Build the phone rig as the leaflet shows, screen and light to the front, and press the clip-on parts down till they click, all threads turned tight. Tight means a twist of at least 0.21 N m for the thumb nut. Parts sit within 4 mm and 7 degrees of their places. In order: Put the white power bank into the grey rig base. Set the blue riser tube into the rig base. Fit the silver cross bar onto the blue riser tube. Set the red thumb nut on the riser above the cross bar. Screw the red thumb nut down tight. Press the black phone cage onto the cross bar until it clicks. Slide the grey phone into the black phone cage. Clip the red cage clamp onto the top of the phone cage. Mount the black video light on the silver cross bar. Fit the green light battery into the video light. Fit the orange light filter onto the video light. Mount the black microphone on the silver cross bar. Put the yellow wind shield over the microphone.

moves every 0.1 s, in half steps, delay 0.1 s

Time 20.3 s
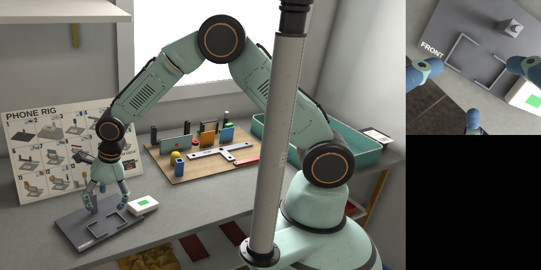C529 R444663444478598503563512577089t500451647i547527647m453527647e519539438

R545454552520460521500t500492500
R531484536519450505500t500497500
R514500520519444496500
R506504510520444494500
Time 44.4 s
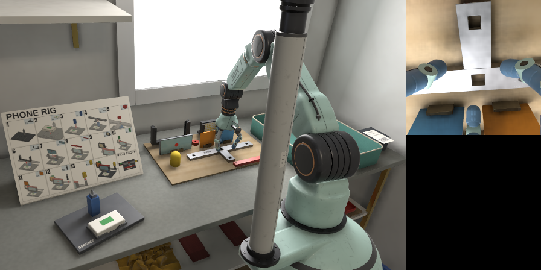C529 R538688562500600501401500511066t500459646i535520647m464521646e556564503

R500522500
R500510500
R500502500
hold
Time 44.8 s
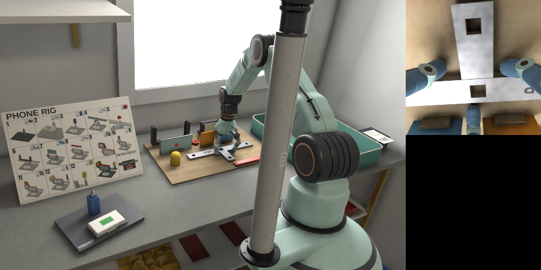C529 R538692562500600501401500511066t500459646i535520647m464521646e555565504

hold
Rt500511500i490494500m510494500
hold
Rt500512500i489494500m510494500
Rt500501500i495498500m503498500
Rt500505498i491495497m508495497
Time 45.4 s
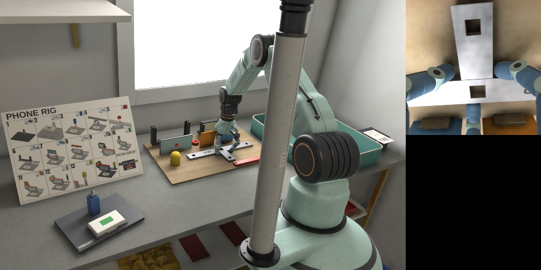C529 R538692562500600501401500511047t500471646i529516647m472516647e555565504

Rt500514494i479489491m520488491
Rt500524489i468483482m531482482
Ri468484482m532482481
Ri470486483m533483481
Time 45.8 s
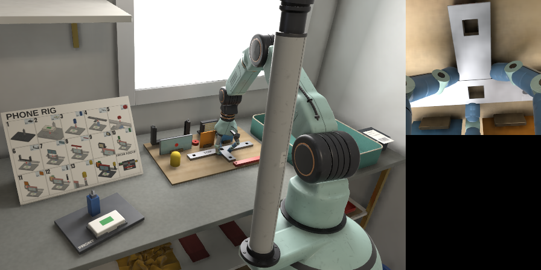C529 R538692562500600501401500511039t500476644i526512645m473514646e555565504

hold
Ri470487484
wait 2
R500484500
R500468500
R500462500
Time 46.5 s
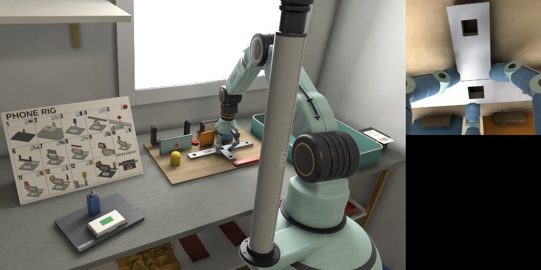C529 R538689562500600501401500511039t500476644i526512645m473514646e556563503

R500466498i469488484
R500476500
hold
hold
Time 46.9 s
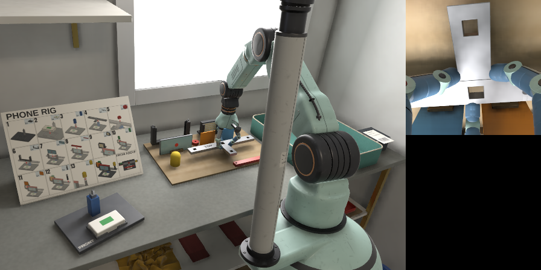C529 R538684562500600501401500511039t500476644i525512645m473514646e556560501

hold
R497466495
R489438485i469489484
R465436463500498500500
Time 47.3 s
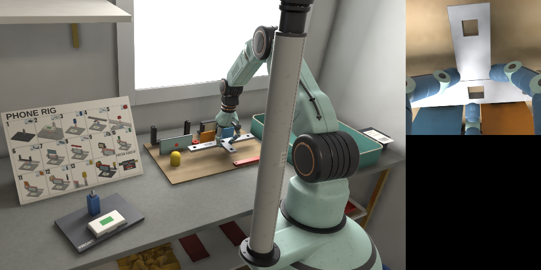C529 R537678561500600501401500511039t500476644i525512645m473514646e556556498

R444452440500494500500
R432468431500494500500
R429480426498496500500i469489484m534484481
R429488424498494500500
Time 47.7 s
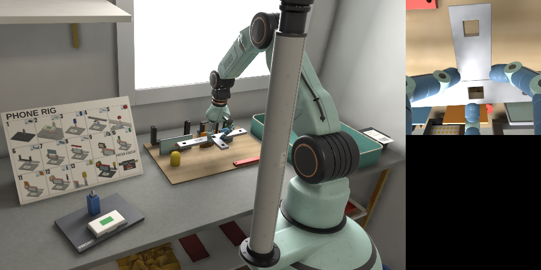C529 R523671547500600501400500507039t500476644i525513645m473514646e550547489

R427490425500494502500
R428492423500494502500
R429492424
R428490423498494500500
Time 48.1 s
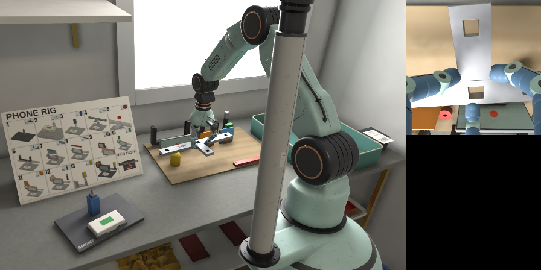C529 R508669532500600502400500503039t500476644i525513645m473515646e545544482

R427490425498494500500t500517492
R429492426500494502500
R429492426500494502500
R429490426
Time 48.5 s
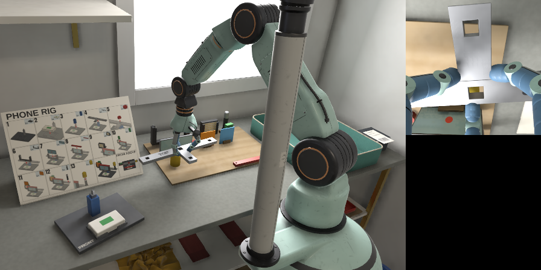C529 R492668516500600501400500499039t500476644i525513645m473515646e537542474

R427490425500494500500
R427490425500494502500i469490483m535484480
R428490423498494501500
R429490426498494500500
